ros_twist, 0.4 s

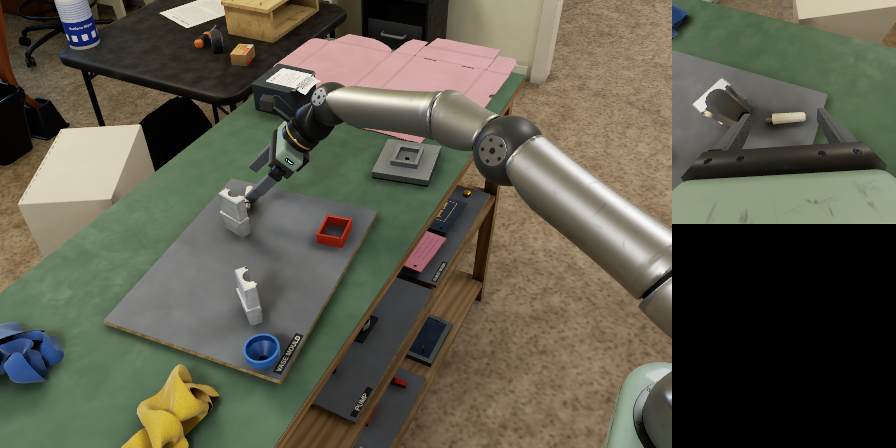R 855 -176 65, 61 38 -69, 51 -86 -3, 94. Camera 217 590 778, 39 -65 -65, -88 -48 -5

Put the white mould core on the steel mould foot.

twist: {linear: {x: 0.015, y: 0.009, z: -0.039}, angular: {x: 0.00, y: 0.00, z: 0.00}}
gripper: {position: 0.094}
